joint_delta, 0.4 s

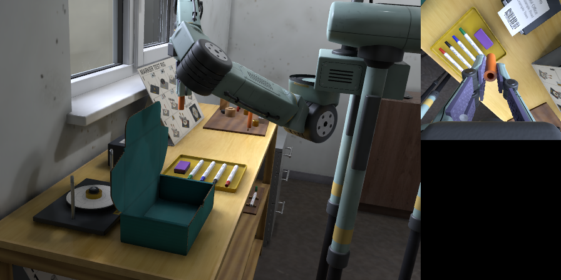R joints -51 110 61 110 -121 -107 -123, 604 -71 255, 0 0 -100, 80 -60 0, 16. Torso joints 617. Base. Camera 228 1126 521, 21 -92 -32, -97 -25 7

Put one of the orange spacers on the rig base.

R375498529474525507522492 T499 B500500500
